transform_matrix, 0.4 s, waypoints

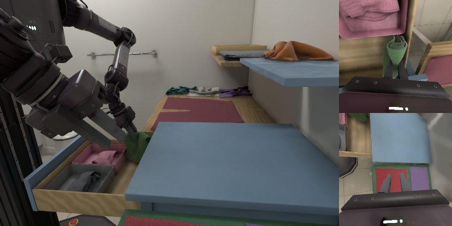R 430 -263 348, 45 42 -78, 87 0 50, 24. L 311 209 124, 40 14 -91, 10 98 19, 12. Base. Camera 586 -579 510, -14 93 -33, 99 14 -4
right matrix: -0.215 0.865 0.453 0.430 0.905 0.002 0.425 -0.263 0.367 0.501 -0.784 0.348; gripper: 0.024
left matrix: -0.910 0.104 0.401 0.311 0.172 0.976 0.137 0.209 -0.377 0.193 -0.906 0.124; gripper: 0.012
base: 0.000 0.000 0.000

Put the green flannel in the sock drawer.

right matrix: -0.215 0.865 0.453 0.430 0.905 0.001 0.426 -0.263 0.368 0.501 -0.783 0.348
left matrix: -0.926 -0.002 0.378 0.323 0.133 0.934 0.331 0.158 -0.354 0.356 -0.865 0.062; gripper: 0.009
